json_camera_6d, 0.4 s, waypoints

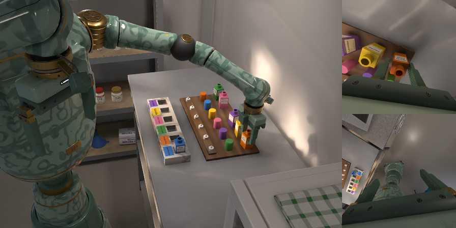R -188 27 608, 0 81 59, -54 49 -68, 110. L 291 85 1282, 0 81 58, 37 54 -75, 50. Base. Camera 879, 0 -81 -59
{"right": {"position": [-0.188, 0.027, 0.608], "rotation": [0.843, 0.317, -0.434, -0.538, 0.495, -0.683], "gripper": 0.110}, "left": {"position": [0.291, 0.085, 1.282], "rotation": [0.930, -0.212, 0.302, 0.368, 0.543, -0.755], "gripper": 0.050}, "base": [0.000, 0.000, 0.000]}

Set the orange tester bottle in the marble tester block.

{"right": {"position": [-0.187, 0.027, 0.608], "rotation": [0.843, 0.318, -0.435, -0.538, 0.495, -0.682], "gripper": 0.110}, "left": {"position": [0.290, 0.085, 1.282], "rotation": [0.930, -0.213, 0.300, 0.368, 0.536, -0.760], "gripper": 0.029}, "base": [0.000, 0.000, 0.000]}
